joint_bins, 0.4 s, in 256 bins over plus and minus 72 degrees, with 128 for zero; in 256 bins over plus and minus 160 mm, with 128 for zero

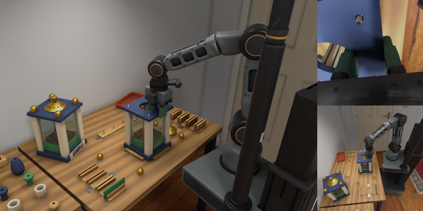R joints -34 -2 120 0 62 -68, 341 193 979, 0 0 -100, -98 -21 0, 39. Torso joints 414. Base. Camera -392 776 1516, 69 -55 -48, -61 -79 2

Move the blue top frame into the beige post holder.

128 125 123 128 136 128 81 128 128 128 128
